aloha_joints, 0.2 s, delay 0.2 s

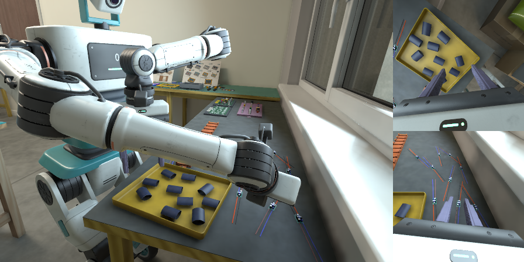R joints 82 13 -102 45 -35 55 -79, 617 41 57, 3 76 -65, 100 -4 0, 34. L joints 102 -3 -98 100 -79 80 68, 310 -89 97, 0 1 -100, -55 -84 0, 82. Torso joints 281. Base. Camera 690 -444 378, -49 80 -34, 84 53 3
[1.783, -0.060, -1.711, 1.748, -1.381, 1.393, 1.195, 0.64, 1.435, 0.231, -1.773, 0.784, -0.611, 0.954, -1.377, 0.27, 0.281, 0.000, 0.000, 0.000]

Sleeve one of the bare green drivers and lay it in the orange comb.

[1.725, -0.104, -1.793, 1.731, -1.457, 1.312, 1.383, 0.32, 1.422, 0.223, -1.769, 0.766, -0.612, 0.953, -1.390, 0.27, 0.281, 0.000, 0.000, 0.000]
